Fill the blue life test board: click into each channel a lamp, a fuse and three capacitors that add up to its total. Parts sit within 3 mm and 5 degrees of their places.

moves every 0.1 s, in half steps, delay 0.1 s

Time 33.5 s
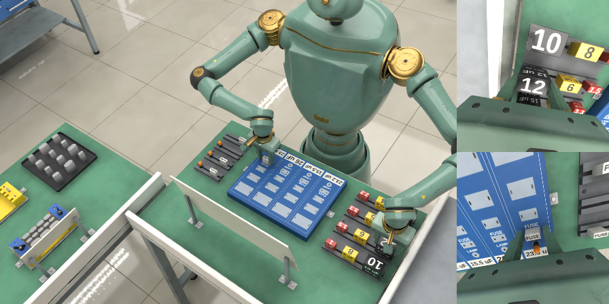C550 R495824506501600501422500562040e445764556 L584822411501600502421500561056e641764454

R431472545 L456420528
R405502559502500499486 L435454544
R391516567 L410480557
R390520570 L396496564
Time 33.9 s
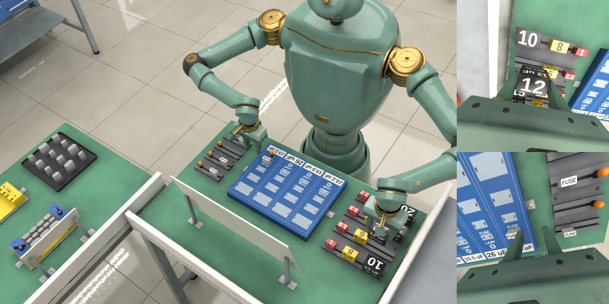C550 R481818514502600501422501562026e438758571 L575807416501600501421500561056e637758451

R390520570 L390504570
R399522565 L388504571
R422520550 L388504571e408512492
R452518532 L390504570e403512497
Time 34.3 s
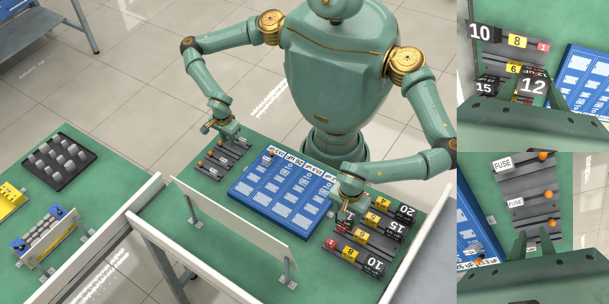C550 R458822528502600501422501562026e435757595 L552807430502600501421500561056e621759447

R478510514 L390504570e400508503
L391504569e399504510
R500498500 L390502570e395502519
L390504570
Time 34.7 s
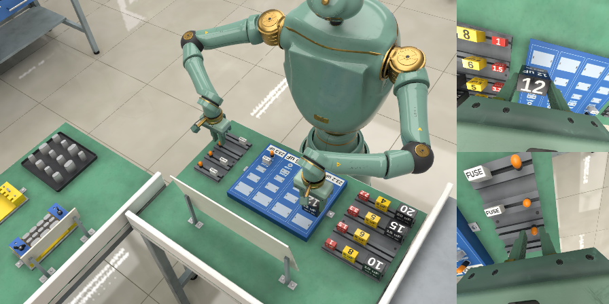C550 R452825533502600501422501562026e435757601 L528809445502600501421501561056e599761447

L388504571
L390504570
L388502571
L390504570
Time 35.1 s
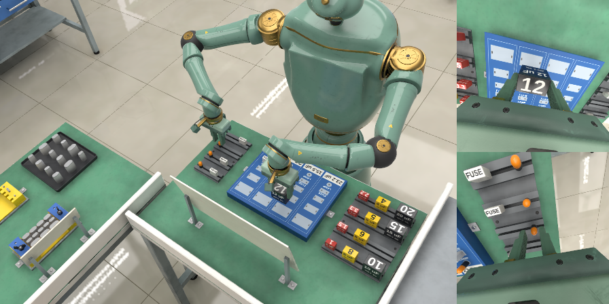C550 R452825533502600501422500562026e435757600 L504810459502600501421501561056e575760455

L393508568
L402512563
L428514547
L456514528
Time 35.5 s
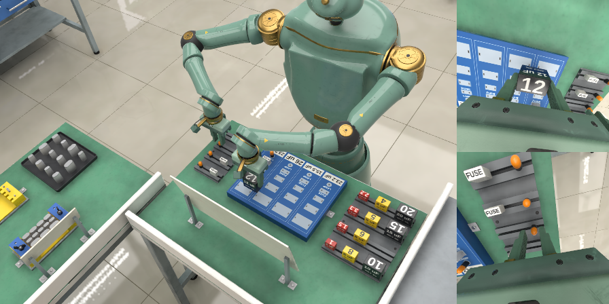C550 R452825533501600501422500562026e435757600 L482812474502600501421501561056e553758472

L481510510
hold
hold
hold
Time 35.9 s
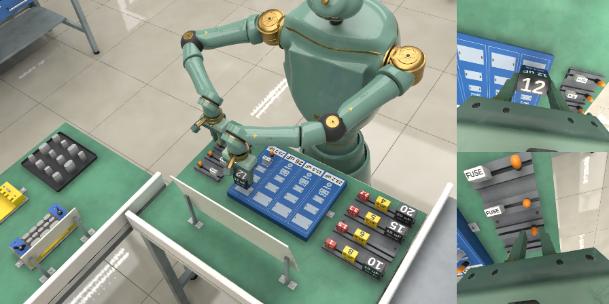C550 R452825533502600501422500562026e435757600 L476814477501600501421500561056e548758479

hold
hold
R498500501 L500500500
R498504501498500501500 L500504500
R499506503 L498508501
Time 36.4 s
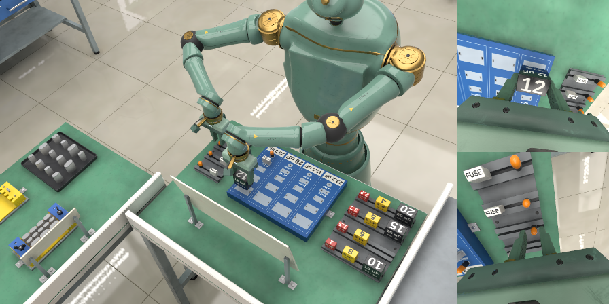C550 R452825533501600501422500562026e435757600 L476814477501600501421500561056e548758479

R499506503 L498510501
R499506503 L499510503
R500506500 L501508502
R500506500 L501508502
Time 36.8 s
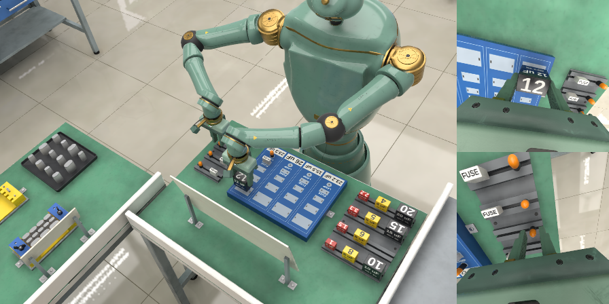C550 R451827533501600501422501562026e435758601 L475817477501600501421500561056e547759480

R501508502 L500508500500498500500
R501508502 L500508500
R500506500 L499508503
R502506499 L501510502
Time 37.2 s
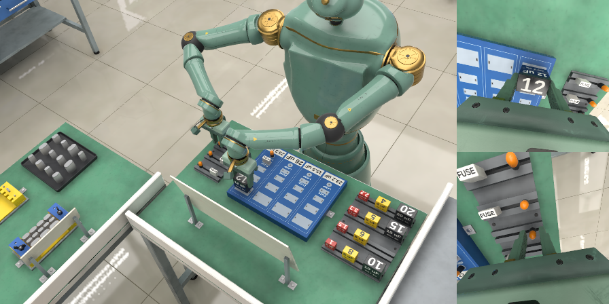C550 R451828533501600501422500562026e435758601 L475819477501600501420500560056e547760481

R503506501 L501510502
R503508501 L500508500
R500508500 L500510500
R500508500 L500514500
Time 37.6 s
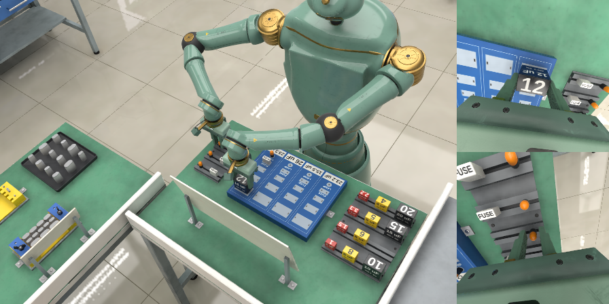C550 R451830533501600501422500562026e435759601 L475820477501600501420500560056e547761481

R500506500 L500516500
R500506500 L500518500
R499508498 L500520500
R499506498 L500516500
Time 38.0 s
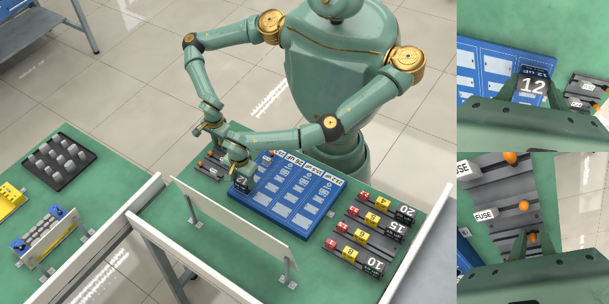C550 R451832533501600501422500562026e436760600 L475822477501600500420501561056e547762482

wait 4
R497500499
hold
hold
hold
R497500499500500500474 L500506500
L500502500501500502511
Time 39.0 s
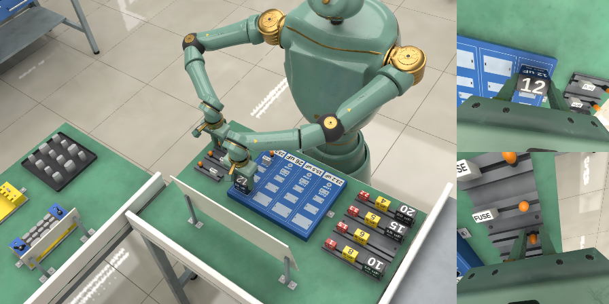C550 R451832533501600501422500562026e436760600 L475822477501600500420500561056e547762482

L500500500
hold
hold
R503498501 L500496500
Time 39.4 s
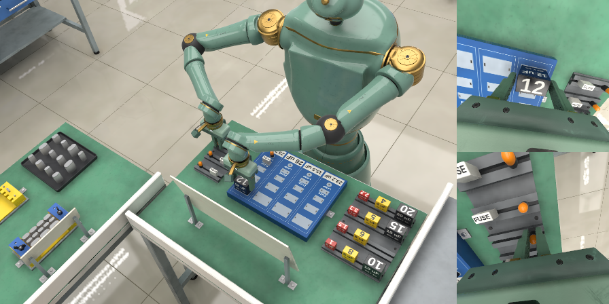C550 R451832533501600501422500562014e435760600 L475822477500600501420500561067e547762481

R503490501 L500482500
R502476499 L502460499
R512460493 L507430496
R529450487 L515412490
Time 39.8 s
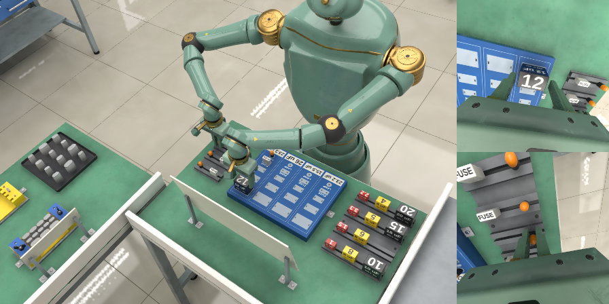C550 R451829533501600500422500562014e435759601 L475817477500600501420500561067e548761480

R554454474 L533434476
R575462463 L550466458
R588472456 L571494438
R590480457 L589510424
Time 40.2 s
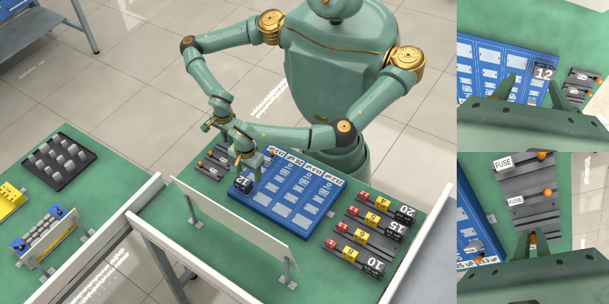C550 R464820526501600501422500562014e435757593 L483805471500600501420499561067e554756471

R592486456 L599520418
R590488457 L601520417501500497486
R589488455e525506406 L599520418e593524453
R591488454e531504404 L600520415
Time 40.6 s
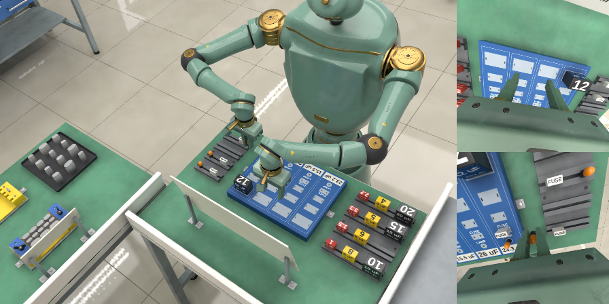C550 R483817517501600501422500563014e437758574 L503808454500600501420500561053e573760457

R592488456e538500405 L600520415
R590488457 L600518415
R590496457 L599520418
R586506457 L597520419
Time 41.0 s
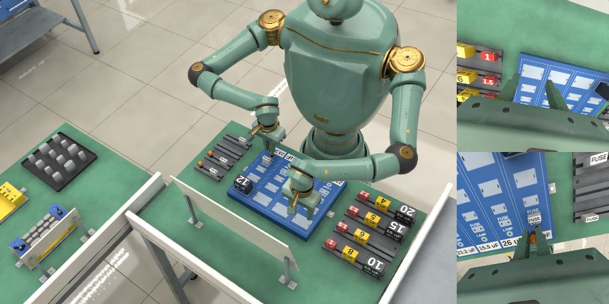C550 R502815507501600501422500563014e445757553 L524813436500600501420499561053e592764450

R570524465 L597518419
R550538476e540536465 L597518419
R527538488 L592518422
R510528497 L586520427
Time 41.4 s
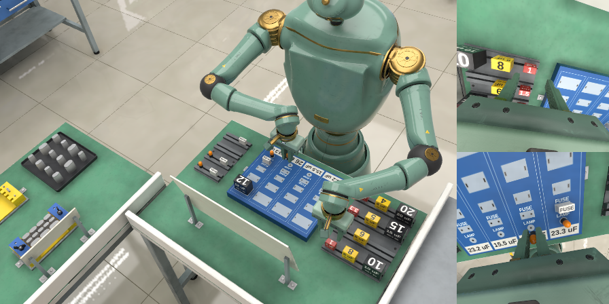C550 R515821500501600502422500562014e455760540 L545817419500600502421499561053e609765448

R501516502 L564518446
L540516468
R498500501 L519508485
hold
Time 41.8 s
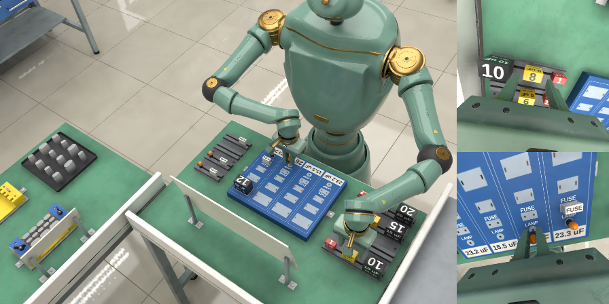C550 R516824500501600501422500562014e457764540 L557821409501600502420499561053e616766448

hold
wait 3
R503498501 L499498503
hold
hold
